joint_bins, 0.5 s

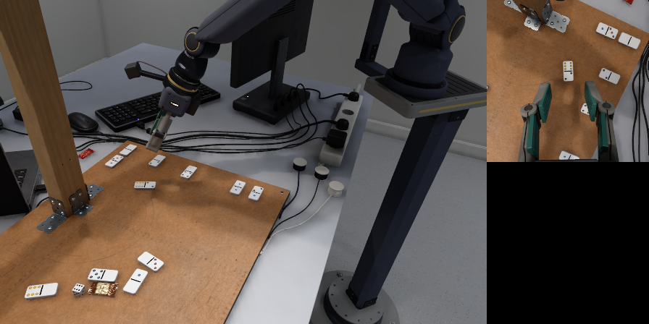R joints -17 60 -41 89 -109 -28 -42, 677 -110 137, 41 -14 -90, -32 -95 0, 44. Camera 774 550 554, -34 -74 -59, -92 38 7

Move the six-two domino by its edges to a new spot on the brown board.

done
